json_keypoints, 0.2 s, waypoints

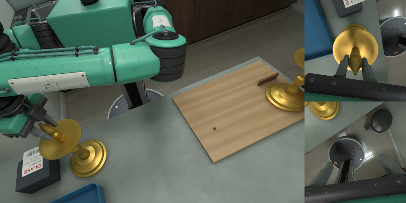R 348 -203 267, 0 1 -100, 0 -100 -1, 110. L 555 -82 262, 0 0 -100, -99 11 0, 31. Camera 771 264 642, -59 -9 -80, 3 99 -13
{"right": {"points": [349.0, -203.8, 386.9, 348.5, -138.0, 267.3, 348.5, -268.0, 266.5]}, "left": {"points": [554.6, -82.3, 382.1, 529.8, -79.5, 262.1, 580.3, -84.9, 262.2]}}

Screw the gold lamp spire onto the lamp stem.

{"right": {"points": [348.7, -203.6, 386.9, 348.6, -138.7, 266.8, 348.5, -268.7, 266.9]}, "left": {"points": [554.4, -84.2, 381.2, 547.0, -77.4, 261.2, 563.2, -89.2, 261.2]}}
